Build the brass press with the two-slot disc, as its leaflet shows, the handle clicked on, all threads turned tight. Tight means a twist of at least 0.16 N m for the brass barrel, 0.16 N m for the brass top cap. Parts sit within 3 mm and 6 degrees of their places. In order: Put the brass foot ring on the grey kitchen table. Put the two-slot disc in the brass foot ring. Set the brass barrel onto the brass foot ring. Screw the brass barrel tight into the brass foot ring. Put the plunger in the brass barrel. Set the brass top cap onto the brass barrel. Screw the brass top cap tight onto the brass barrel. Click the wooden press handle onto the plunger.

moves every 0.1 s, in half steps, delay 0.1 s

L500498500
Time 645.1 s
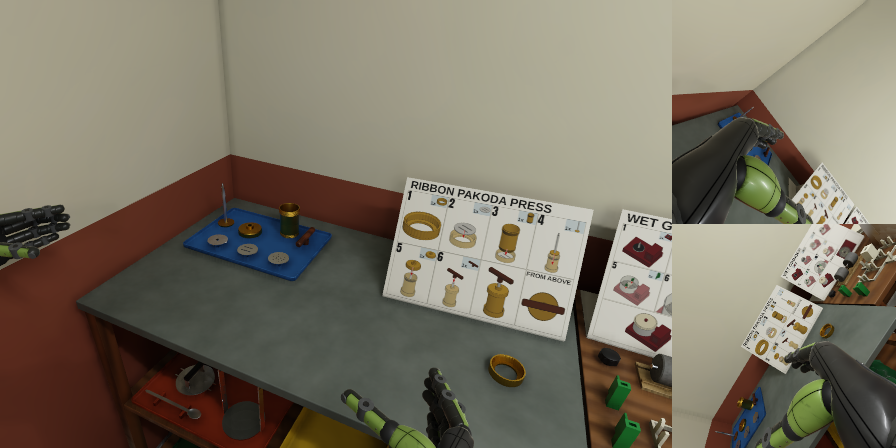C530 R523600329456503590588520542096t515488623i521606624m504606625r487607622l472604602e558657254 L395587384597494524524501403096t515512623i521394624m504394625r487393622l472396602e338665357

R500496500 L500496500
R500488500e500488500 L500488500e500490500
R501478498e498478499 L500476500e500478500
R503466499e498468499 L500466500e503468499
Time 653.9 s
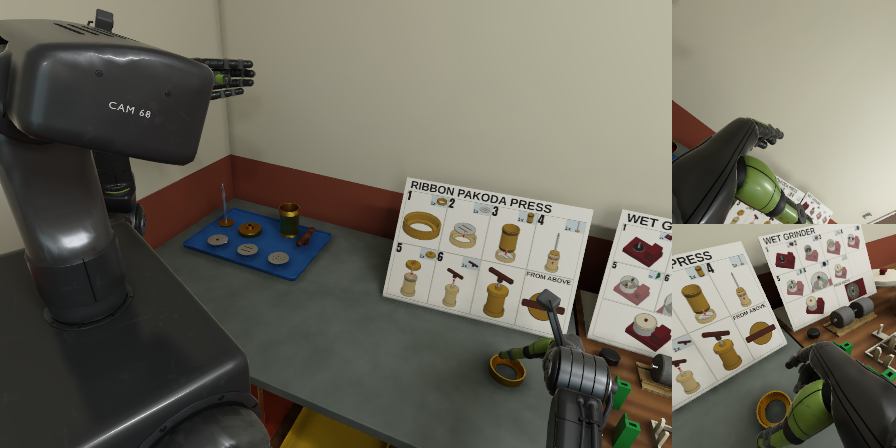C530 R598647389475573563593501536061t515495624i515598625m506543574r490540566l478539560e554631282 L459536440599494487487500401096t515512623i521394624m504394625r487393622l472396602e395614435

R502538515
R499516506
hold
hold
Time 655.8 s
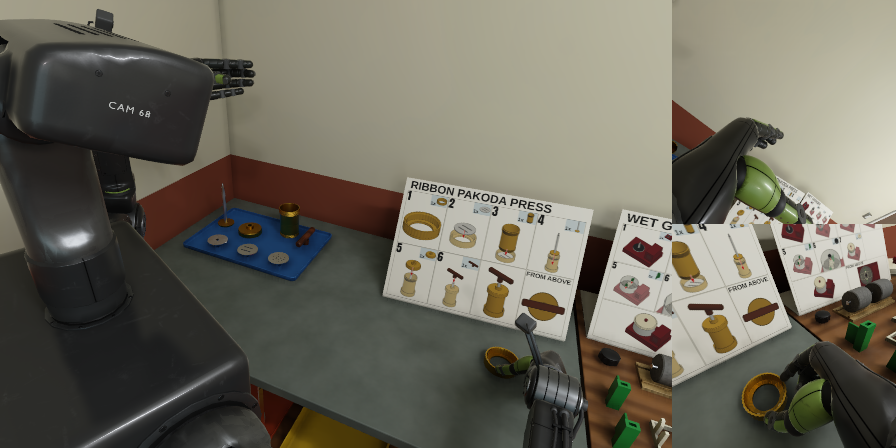C530 R597661394475574562593500537025t515519626i516574627m506543571r490540563l479539557e551636286 L459536440599494487487501401096t515512623i521394624m504394625r487393622l472396602e395614435

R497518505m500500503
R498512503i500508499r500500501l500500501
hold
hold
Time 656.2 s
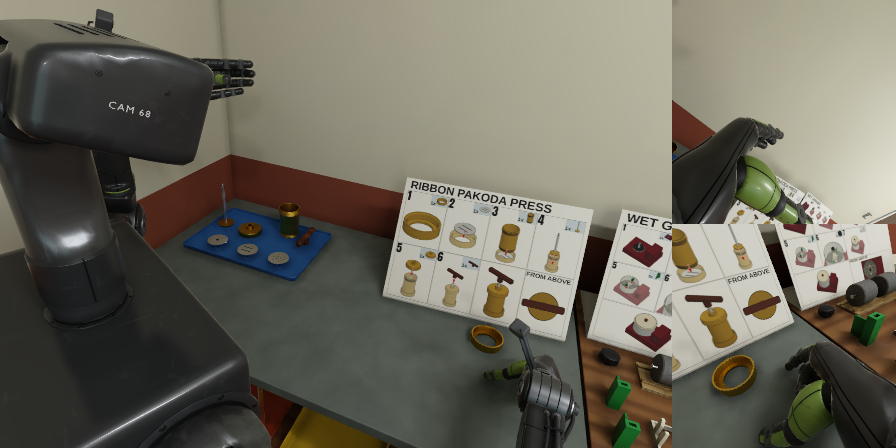C530 R596665395475574562593500537056t515498624i515595625m506543574r490540566l479539559e550637288 L459536440599494487487501401096t515512623i521394624m504394625r487393622l472396602e395614435

R499498497
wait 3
R502474489t500497500i500503500e511488490
R506448483500502500500e518482483
R504438486500508500500e512486491
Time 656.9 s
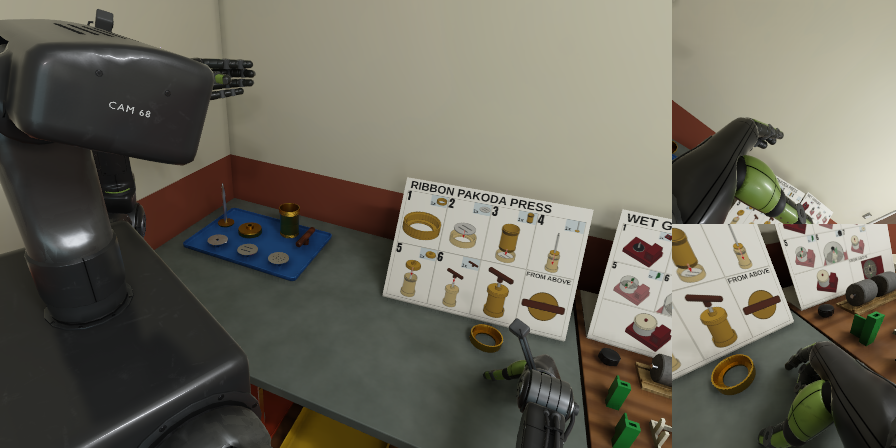C530 R597661393476574562593500537059t515497624i515597625m506543574r490540566l479539560e552635286 L459536440599494487487500401096t515512623i521394624m504394625r487393622l472396602e395614435

R496444500500516500500
R483458532500532500500
R474474559499550502500
R468486572500556500500
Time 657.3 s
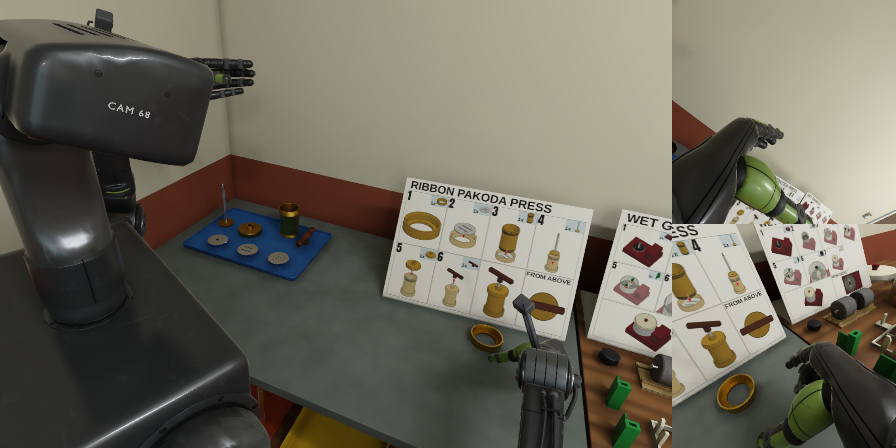C530 R595651397487574566598500519061t515495624i515598625m506543574r490540566l479539560e549637295 L459536440599494487487501401096t515512623i521394624m504394625r487393622l472396602e395614435

R469494570500552500500
R480510553500536500500
R490520532498518499500
R497516512
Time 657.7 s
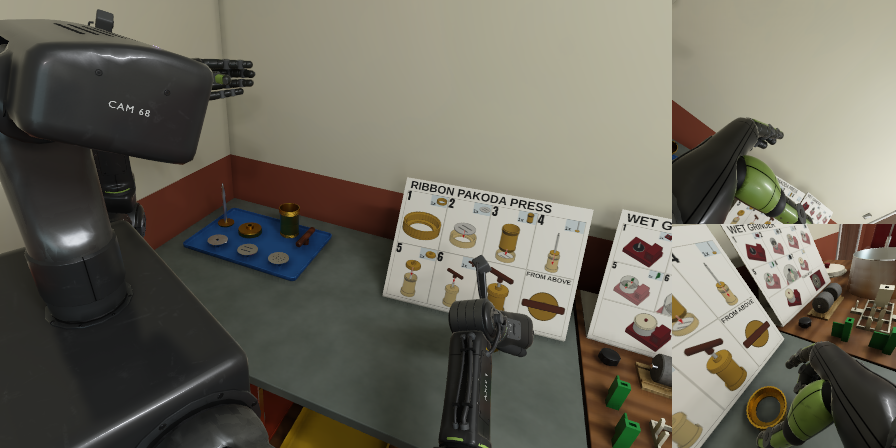C530 R591652411509574566599500487061t515495624i515598625m506543574r490540566l479539560e541639312 L459536441599494487487500401096t515512623i521394624m504394625r487393622l472396602e395614435

R499504502501502498500
hold
hold
hold
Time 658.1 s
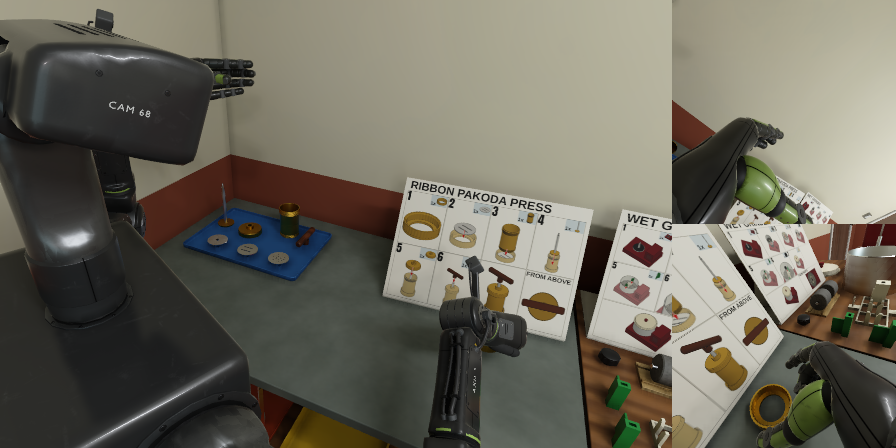C530 R591653412510574566599499485061t515495624i515598625m506543574r490540566l479539560e540639312 L459536440599494487487501401096t515512623i521394624m504394625r487393622l472396602e395614435

hold
hold
R499500497
hold
R499498497
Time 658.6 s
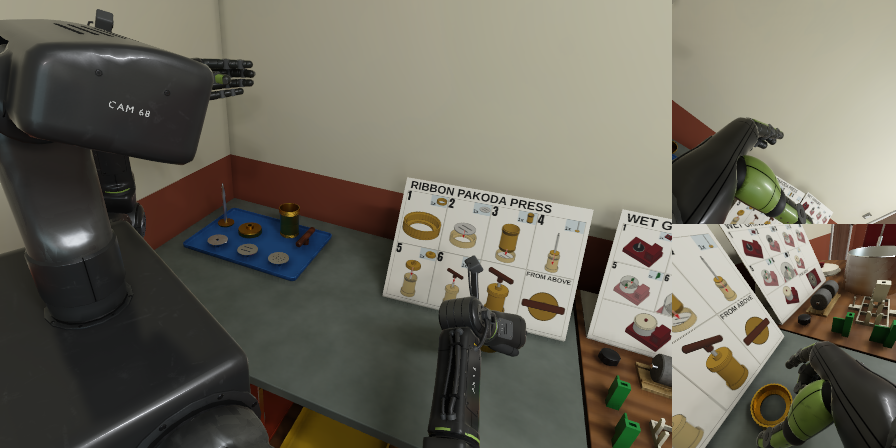C530 R591653412510574566599499485061t515495624i515598625m506543574r490540566l479539560e540639312 L459536440599494487487500401096t515512623i521394624m504394625r487393622l472396602e395614435

hold
hold
R502506501t500504501i500496501
R502514504t500511502i500489502m500500498r500500498l500500498
R502524508t500505501i500495501m500501500r499500500l501500500
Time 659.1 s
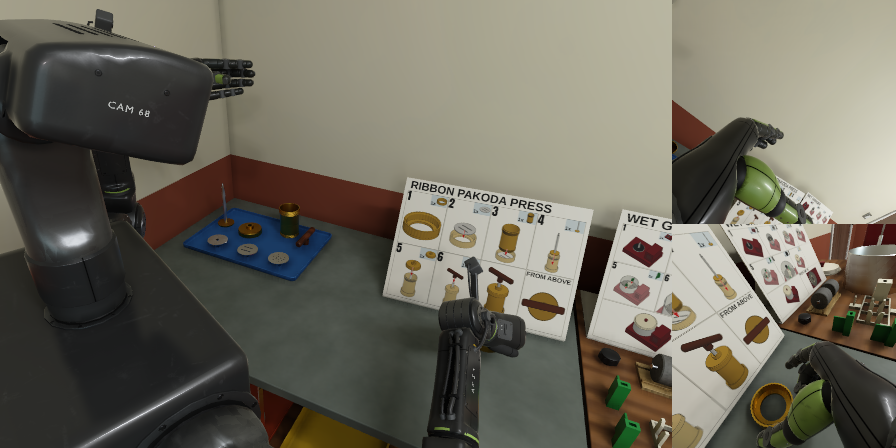C530 R591655413510574566599499485055t515499625i515594626m506543574r490540566l479539559e539639313 L459536440599494487487501401096t515512623i521394624m504394625r487393622l472396602e395614435

R503530511t500510501i500491501m500500498r500501498l500500498
R503532511t500515500i500486500m500500497r500500497l501500497
R501528510t500516500i501484500l501500497
R500522507t500491498i500510498m500500502r500500502l500500502
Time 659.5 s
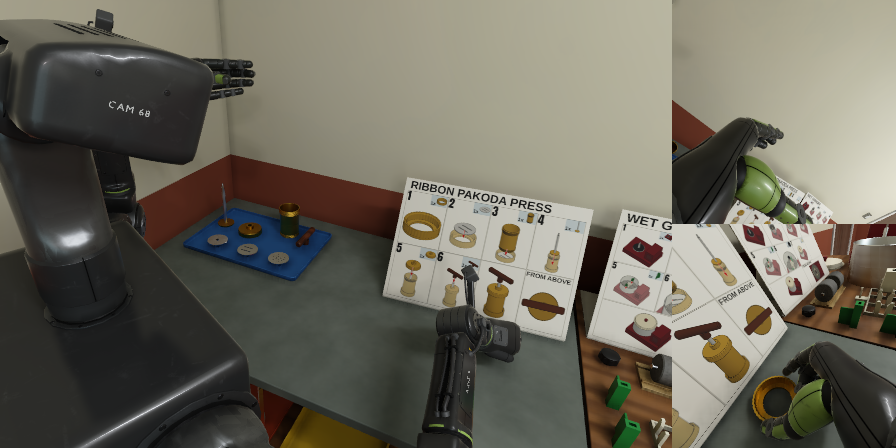C530 R592661416511574567599499485034t516513626i515581627m506543570r490540562l479539556e538639315 L459536440599494487487500401096t515512623i521394624m504394625r487393622l472396602e395614435

R501520503t499484498i499517498m500500504r500500502
R500520500t498480498i499520498r500501503
Rt499490499i499511498r500500502
Rt500499500i500501500r500500501
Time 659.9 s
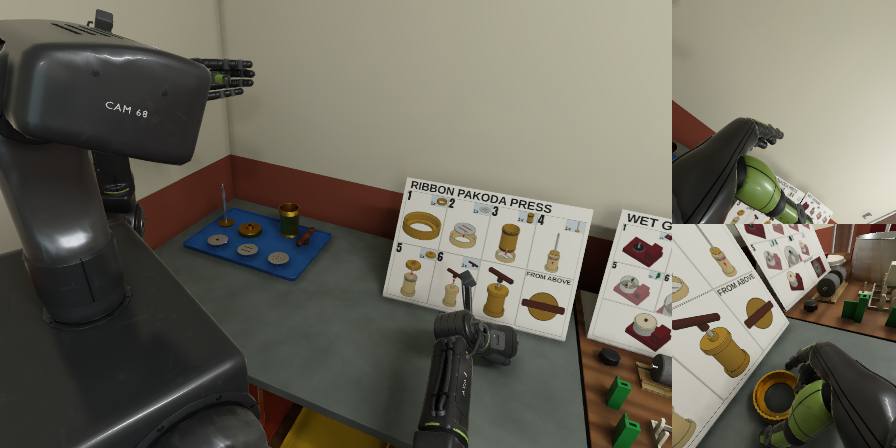C530 R592665417510574566599499485061t515495624i515599625m506543574r490541566l479539559e537639316 L459536441599494487487500401096t515512623i521394624m504394625r487393622l472396602e395614435

Ri500497500
Ri500496501
Rt500502500
Ri500499500
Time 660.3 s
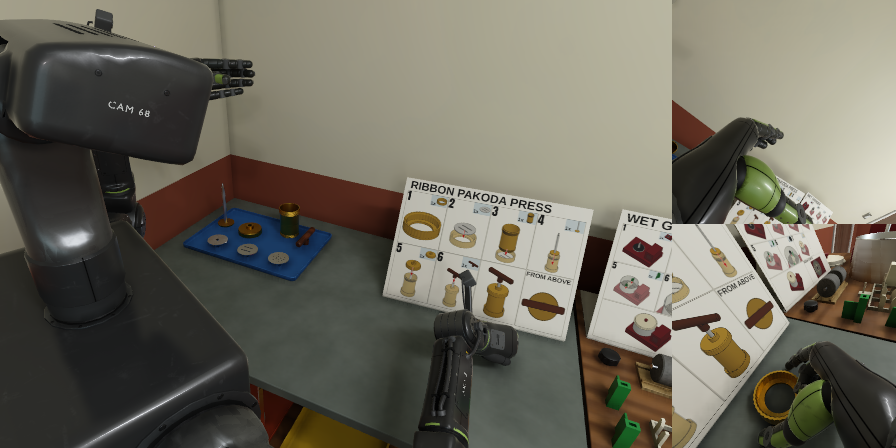C530 R592664417510574566599499485057t515498624i515596625m506543574r490540566l479539559e537640316 L459536440599494487487501401096t515512623i521394624m504394625r487393622l472396602e395614435

Ri500499500
hold
hold
Rt500506500i500495500
hold
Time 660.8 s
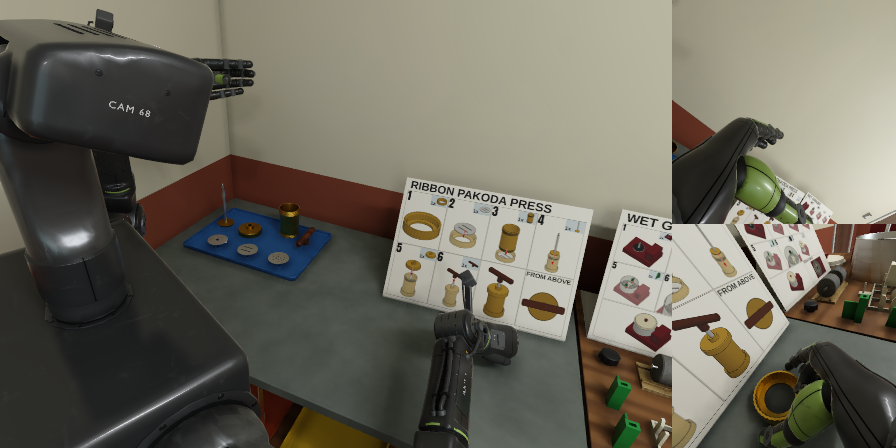C530 R592664417510574566599499485054t515500624i515594625m506543574r490540566l479539559e537639316 L459536440599494487487501401096t515512623i521394624m504394625r487393622l472396602e395614435

Rt500506500i500495500
Rt500506500i500495500
Rt500505500i500495500
Rt500505500i500495500
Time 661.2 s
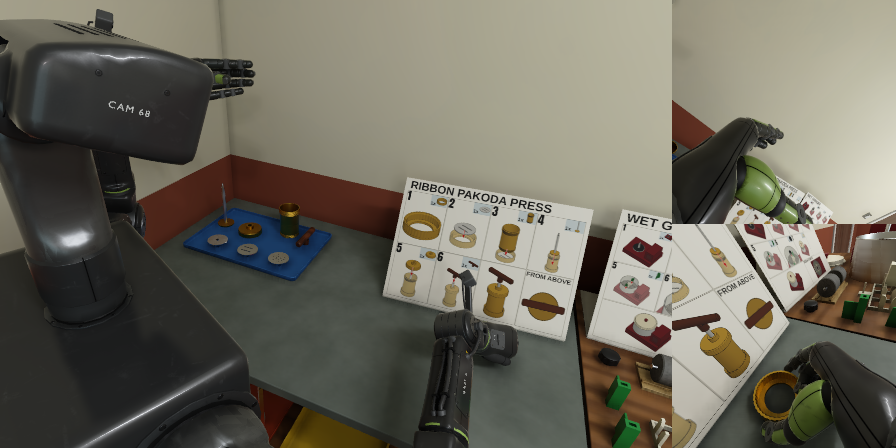C530 R592664417510574566599499485044t515507624i515587625m506543574r490540566l479539559e537639316 L459536440599494487487501401096t515512623i521394624m504394625r487393622l472396602e395614435

Rt500501500i500499500
Rt500506500i500494500m500500499r500500499l500500499
Rt501512500i501488500m500500497r500500497l501500497
Rt501516500i501485500
Rt501515499m500500497r500500497
Rt500516499i501485499m500500497r500500497l501500497
Rm500500497
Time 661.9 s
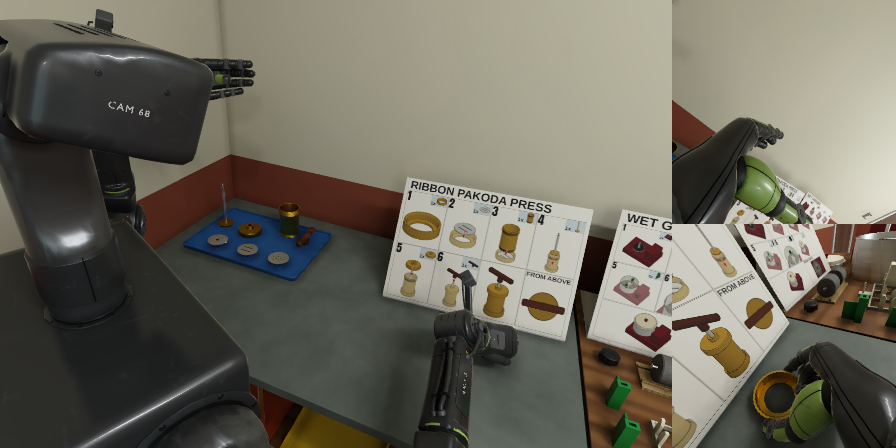C530 R592664417510574566599499485041t515509624i515586626m506544570r490540562l479539556e537640316 L459536440599494487487501401096t515512623i521394624m504394625r487393622l472396602e395614435

Ri501484499m500500497r500500497
Rt501515499m500500497r500500497l500500498
hold
Rm500500497r499501497l500501498 Li499500500m500507500r500502500
Li497500500m500533494r500520501l501508504
Rm500500497l500501499 Li495500500m501556473r501552487l503537506
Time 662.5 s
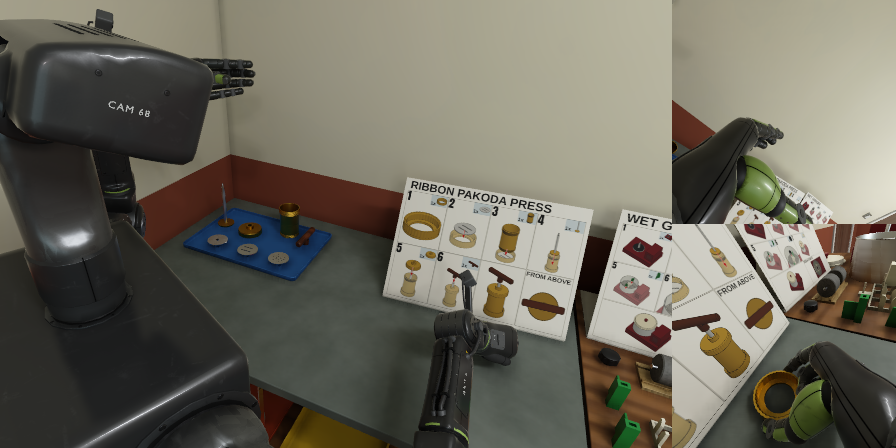C530 R592664417510574566599499485041t515509625i515586625m506544566r490540558l479540552e537639316 L459536440599494487487501401096t515512623i521394624m504398625r487395622l472396602e395614435

Li495500500m502552456r502563458l507561486
Rm500501498r500502499l500501499 Lm502529460r502544447l506555457
Lm501509477r502516459l505528452
Lm501503492r501502485l501504471
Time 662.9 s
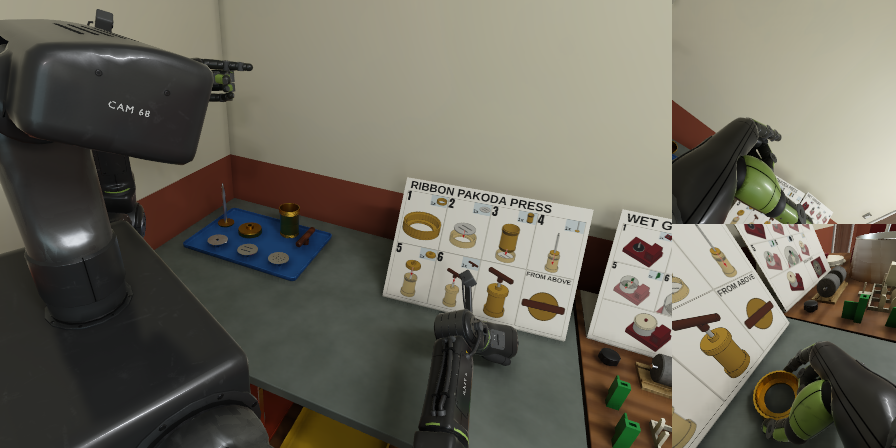C530 R592664417510574566599499485042t515509625i515586625m506544563r490542557l478541551e537639316 L459536440599494487487500401072t515512623i515395624m506455582r489460577l479461578e395614435

Lm500501494l500499491
Lm500500496r500500498
R499490497 L502504501501498503500t500492502i500514502r500499496l500500498
R498472496e512490500 L509528512502492513500t500488501i500517498r500499497
